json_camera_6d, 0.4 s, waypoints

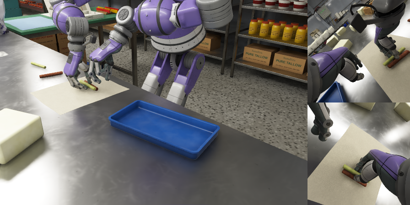R -268 -74 1114, 36 64 68, -66 69 -30, 13, tips 14 31 125, 24 59 126, 6 60 126, -10 43 56. L -181 -86 992, -1 89 45, 85 -23 47, 18, tips 15 -30 124, 24 -63 126, 6 -63 125, -10 -40 66. Base. Camera 466, 0 -89 -46
{"right": {"position": [-0.268, -0.074, 1.114], "rotation": [0.657, 0.343, -0.671, -0.663, 0.686, -0.299], "gripper": 0.013, "thumb": [0.014, 0.031, 0.125], "index": [0.024, 0.059, 0.126], "middle": [0.006, 0.060, 0.126], "ring": [-0.010, 0.043, 0.056]}, "left": {"position": [-0.181, -0.086, 0.992], "rotation": [-0.524, -0.392, 0.757, 0.852, -0.228, 0.472], "gripper": 0.018, "thumb": [0.015, -0.030, 0.124], "index": [0.024, -0.063, 0.126], "middle": [0.006, -0.063, 0.125], "ring": [-0.010, -0.040, 0.066]}, "base": [0.000, 0.000, 0.000]}

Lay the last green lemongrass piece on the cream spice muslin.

{"right": {"position": [-0.268, -0.074, 1.114], "rotation": [0.657, 0.343, -0.671, -0.663, 0.686, -0.299], "gripper": 0.019, "thumb": [0.014, 0.029, 0.125], "index": [0.024, 0.063, 0.126], "middle": [0.006, 0.063, 0.126], "ring": [-0.010, 0.042, 0.060]}, "left": {"position": [-0.181, -0.086, 0.992], "rotation": [-0.524, -0.392, 0.757, 0.852, -0.228, 0.472], "gripper": 0.018, "thumb": [0.015, -0.030, 0.124], "index": [0.024, -0.063, 0.126], "middle": [0.006, -0.063, 0.125], "ring": [-0.010, -0.041, 0.065]}, "base": [0.000, 0.000, 0.000]}
